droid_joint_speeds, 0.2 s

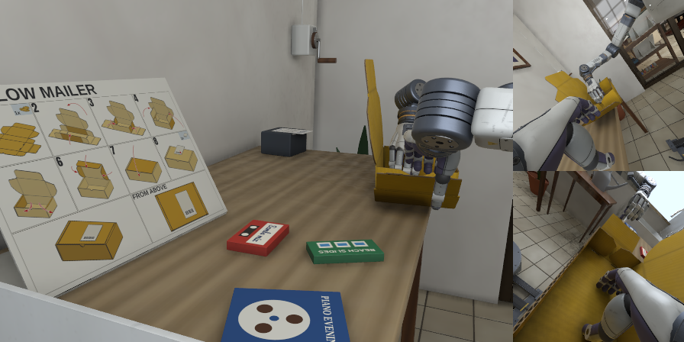R joints 61 23 -63 75 90 -73 -54, 575 -33 797, 1 1 -100, -7 100 1, 70, tips 15 3 124, 21 87 125, 4 88 125, -12 90 121, -27 89 109. L joints 43 67 -42 83 134 -76 -81, 508 321 884, 6 -42 -90, -12 90 -43, 71, tips 15 -4 124, 21 -90 126, 4 -90 125, -13 -90 121, -28 -92 108. Torso joints 612. Base. Camera 483 1091 1079, 40 -89 -24, -91 -41 0

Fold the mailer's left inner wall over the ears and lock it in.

[0.00, 0.00, 0.00, 0.00, 0.00, 0.00, 0.00, 0.28, 0.000, 0.000, 0.000, 0.000, 0.000, 0.000, 0.000, 0.000, 0.000, 0.000, 0.000, 0.000, 0.000, 0.000, 0.000, -0.01, -0.09, -0.02, -0.10, -0.01, -0.04, -0.08, 0.26, 0.000, 0.000, 0.000, 0.000, 0.000, 0.000, 0.000, 0.000, 0.000, 0.000, 0.000, 0.000, 0.000, 0.000, 0.000, -0.001, 0.000, 0.000, 0.00]
